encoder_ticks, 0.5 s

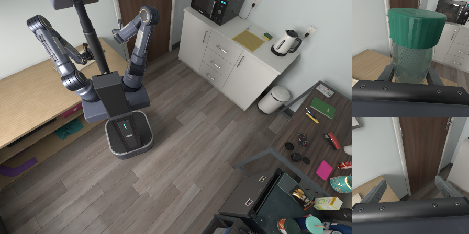R joints 14 8 37 139 57 -55 127, 460 -205 348, 90 -23 -38, -25 -97 0, 110. L joints -3 49 0 128 143 58 -14, 486 7 191, 68 -68 -28, -71 -71 0, 61. Torso joints 541. Base. Camera -799 -55 1186, 41 -26 -88, -38 -92 10
2204,2134,2474,3634,2702,1420,3497,110,2017,2602,2047,3502,3671,2705,1893,61,541,0,0,2048

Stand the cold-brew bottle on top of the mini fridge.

2204,2133,2474,3635,2702,1420,3498,110,2016,2600,2047,3504,3672,2705,1893,49,541,-5,-7,1851
